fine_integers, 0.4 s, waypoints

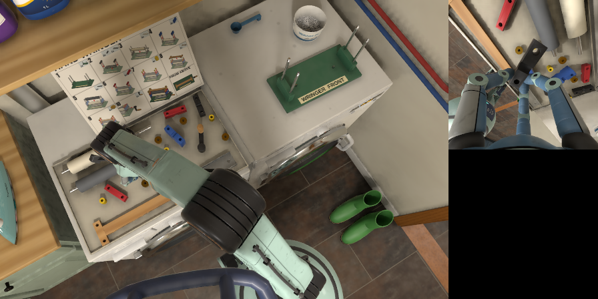R 444 195 164, 0 1 -100, 50 -87 0, 10, tips 0 -25 146, 5 5 144, -6 5 144. Base. Camera 121 98 1125, 25 -14 -96, -50 -86 0
44395,19474,16360,-30324,-8052,-90,1022,0,-2484,14562,485,504,14432,-552,506,14424,0,0,0

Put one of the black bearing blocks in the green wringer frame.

44039,6179,23543,-30916,-5701,25,1530,0,-1,13280,-2068,-1148,12126,2059,-1183,12082,-1,9,3
